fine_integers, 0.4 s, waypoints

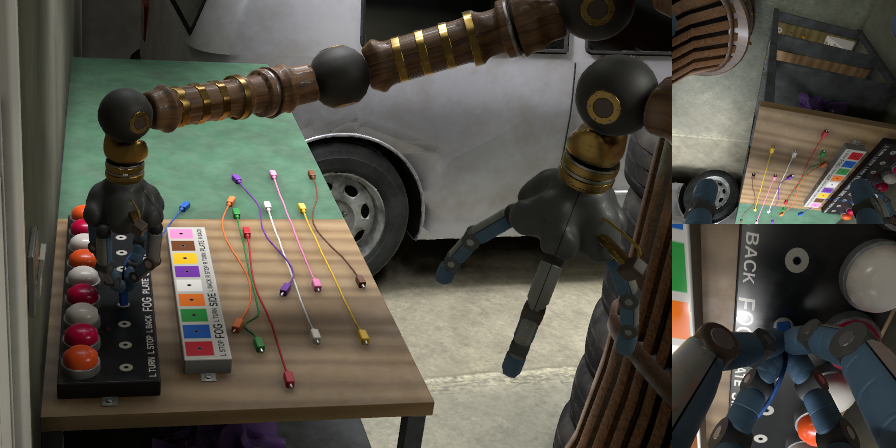R 848 -171 73, 0 0 -100, 82 -57 0, 2, tips 0 -10 178, 12 0 177, 0 11 178, -9 -1 177. L 394 368 322, 5 -20 -98, 53 83 -15, 195, tips 0 110 179, 110 0 179, 0 -110 179, -110 0 179. Base. Camera 891 1336 885, -23 -88 -42, -97 21 10
84798,-17115,7348,-27862,-14508,16,179,0,-1025,17765,1153,-14,17737,17,1114,17825,-893,-63,17693,39392,36780,32205,8296,29107,-2790,19540,0,10978,17882,10985,0,17878,0,-10984,17878,-10984,2,17878,0,0,0

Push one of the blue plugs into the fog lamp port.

84821,-17096,7210,-27842,-14508,76,3006,0,-2671,17853,2886,-16,17863,32,2825,17858,-2832,37,17876,39496,36768,32194,8298,29115,-2779,19540,0,10978,17881,10986,0,17878,0,-10986,17877,-10985,2,17878,-6,22,4
